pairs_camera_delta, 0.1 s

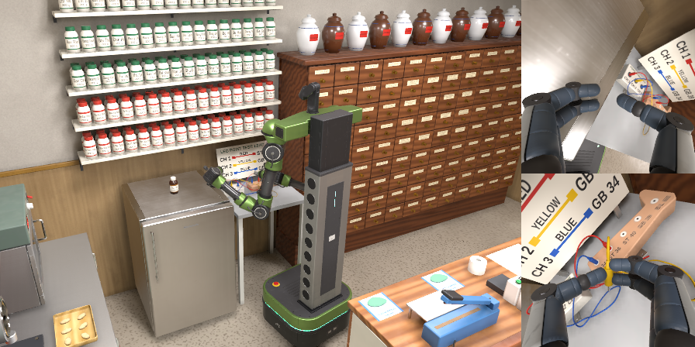R 8 29 3009, -15 15 98, 89 44 7, 3, tips 0 -10 126, 12 10 129, -12 11 130. L -285 45 2735, -20 39 90, 51 -74 43, 21, tips 0 20 130, 12 -18 130, -12 -18 131. Base. Camera 1385, 0 -91 -41

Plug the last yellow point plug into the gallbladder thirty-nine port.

R: position x=+34 y=-15 z=+43 rotation rx=+14.0 ry=+5.1 rz=-8.8 grip=-3 thumb thumb_x=+0 thumb_y=+13 thumb_z=-8 index index_x=+0 index_y=-9 index_z=-4 middle middle_x=+0 middle_y=-12 middle_z=-6 | L: position x=+0 y=+0 z=+0 grip=-1 thumb thumb_x=+0 thumb_y=+0 thumb_z=+0 index index_x=+0 index_y=-1 index_z=+0 middle middle_x=+0 middle_y=+0 middle_z=+0 | base forward=+0 left=+0 turn_left=+0.0
